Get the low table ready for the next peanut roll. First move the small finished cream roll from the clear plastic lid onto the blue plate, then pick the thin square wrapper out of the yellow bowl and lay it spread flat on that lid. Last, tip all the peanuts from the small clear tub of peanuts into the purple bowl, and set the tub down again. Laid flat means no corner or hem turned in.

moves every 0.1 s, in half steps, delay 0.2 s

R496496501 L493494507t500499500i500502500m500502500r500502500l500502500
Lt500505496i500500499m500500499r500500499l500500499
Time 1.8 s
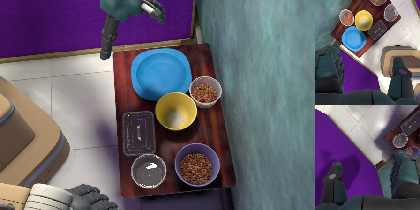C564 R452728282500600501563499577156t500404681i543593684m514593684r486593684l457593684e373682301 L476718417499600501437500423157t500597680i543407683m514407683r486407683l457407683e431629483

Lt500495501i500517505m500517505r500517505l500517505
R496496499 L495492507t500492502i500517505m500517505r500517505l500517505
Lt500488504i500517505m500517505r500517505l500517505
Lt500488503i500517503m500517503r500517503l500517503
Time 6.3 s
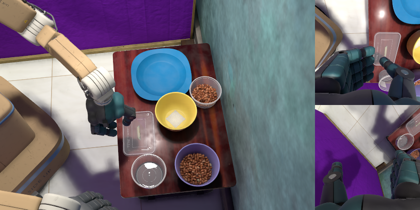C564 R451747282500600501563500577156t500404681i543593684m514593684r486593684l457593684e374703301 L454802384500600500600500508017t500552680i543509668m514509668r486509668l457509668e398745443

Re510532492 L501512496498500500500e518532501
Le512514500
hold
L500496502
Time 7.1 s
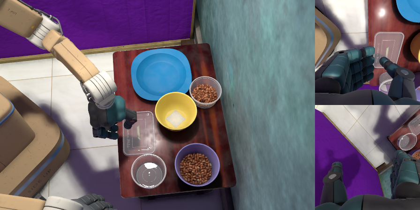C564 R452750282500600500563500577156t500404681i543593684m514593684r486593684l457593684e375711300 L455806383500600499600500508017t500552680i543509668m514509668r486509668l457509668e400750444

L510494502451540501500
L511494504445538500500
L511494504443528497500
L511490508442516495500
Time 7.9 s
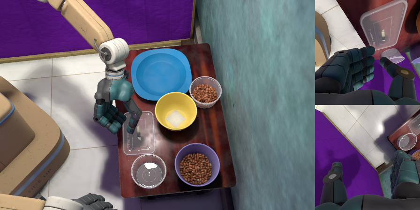C564 R452750282500600501563500577156t500404681i543593684m514593684r486593684l457593684e375711300 L459804383499574433597484481017t500552680i543509668m514509668r486509668l457509668e400729479

L513484519456462475500
L515484519464454475500
L515486517472450474500
L513488515482448476500
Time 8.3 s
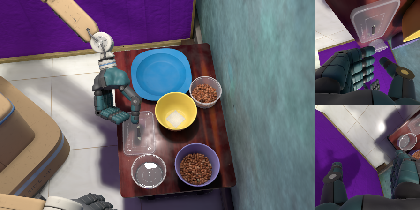C564 R452750282500600501563500577156t500404681i543593684m514593684r486593684l457593684e375711300 L463800387530546416593466514017t500552680i543509668m514509668r486509668l457509668e384729484

L512492512499450475500
L511496508520454469500
L511496506528460471500
L507494505524472480500
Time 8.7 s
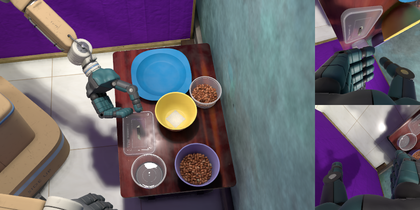C564 R452750282500600501563500577156t500404681i543593684m514593684r486593684l457593684e375711300 L467798390565536433573448544017t500552680i543509668m514509668r486509668l457509668e365737477

L502498502518482491500
L500500502517486495500
L500500500517486495500
L502500502515484495500
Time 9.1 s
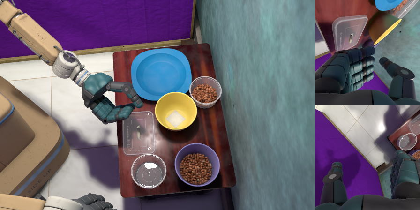C564 R452750282500600500563500577156t500404681i543593684m514593684r486593684l457593684e375711300 L468798391579538451560434545017t500552680i543509668m514509668r486509668l457509668e355741469

L502500500518480503500
L496508497524474515500
L488516490530476526500
L479522484534486537500
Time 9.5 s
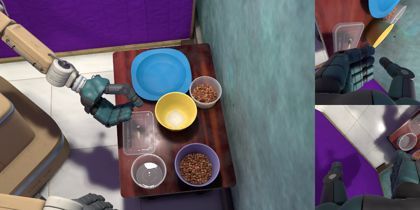C564 R452750282500600500563500577156t500404681i543593684m514593684r486593684l457593684e375711300 L469800391583547470555429544017t500552680i543509668m514509668r486509668l457509668e350746458

L470524478539498544500
L460526472540508546500
L453524469544514549500
L447520470546516549500
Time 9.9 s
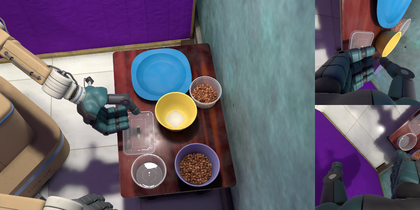C564 R452750282500600500563500577156t500404681i543593684m514593684r486593684l457593684e375711300 L462807387565575490575439527017t500552680i543509668m514509668r486509668l457509668e354753444

L461510478530512534500
L485502491512504514500
hold
L500496502500500500500
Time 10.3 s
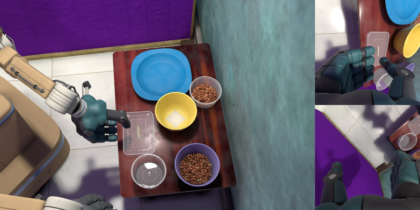C564 R452750282500600500563500577156t500404681i543593684m514593684r486593684l457593684e375711300 L454810383544590504589456508017t500552680i543509668m514509668r486509668l457509668e361757432

hold
L502498500
L522512502
L548530503500498500500
